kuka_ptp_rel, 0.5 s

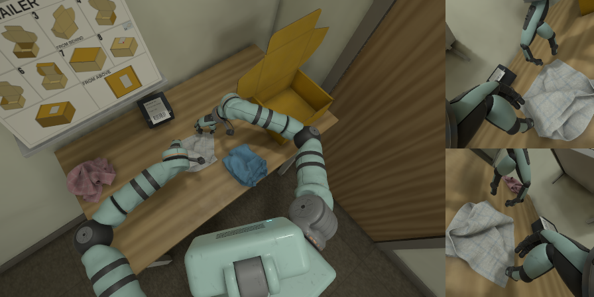R joints 59 62 -32 97 102 -78 12, 592 -223 58, 0 0 -100, 67 74 0, 29, tips 13 19 105, 18 61 105, 4 60 105. L joints 98 28 -72 93 78 -91 96, 560 -79 76, 0 1 -100, -94 34 0, 29, tips 13 -18 104, 18 -60 105, 3 -60 105. Torso joints 140. Base. Camera 196 24 897, 32 -28 -91, -60 -80 3

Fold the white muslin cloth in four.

R: PTP_REL {A1 -1.41, A2 -1.70, A3 1.04, A4 -1.03, A5 -1.21, A6 -0.42, A7 -1.22}
R: GRIP(29.5)
L: PTP_REL {A1 -0.54, A2 -0.76, A3 -0.63, A4 -0.87, A5 -1.09, A6 -0.08, A7 1.36}
L: GRIP(29.8)
